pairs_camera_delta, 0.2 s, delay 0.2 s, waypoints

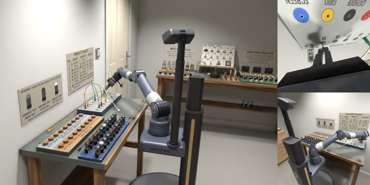R -308 -21 2354, -68 72 16, 8 29 -95, 10. Base. Camera 767, 3 -96 -29

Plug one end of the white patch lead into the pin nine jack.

position x=+0 y=+3 z=-3 rotation rx=+0.0 ry=-0.2 rz=+0.6 grip=-10 | base forward=+0 left=+0 turn_left=+0.0
